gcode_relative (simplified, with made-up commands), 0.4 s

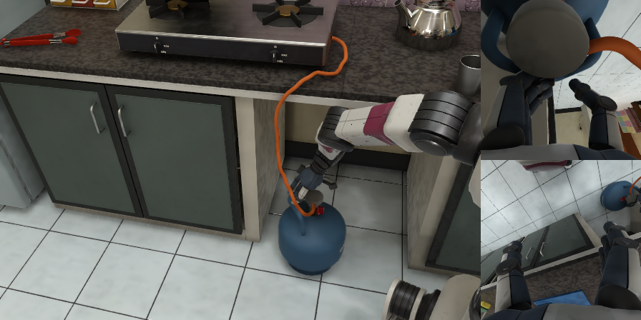R 455 69 932, 0 0 -100, 0 100 0, 126, tips 0 -75 145, 23 74 147, 0 74 147, -23 74 147. L 436 674 339, -29 37 -88, -92 -37 15, 25, tips 0 23 145, 23 -26 148, 0 -21 147, -23 -20 147. Camera -555 130 1527, 59 46 -66, 58 -81 -6

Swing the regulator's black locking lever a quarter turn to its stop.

T2 G91 G1 X16.5 Y6.8 Z-0.6 A0.0 B0.0 C0.0 S25.0
T2 M100 (index) 0.0 3.9 -2.9
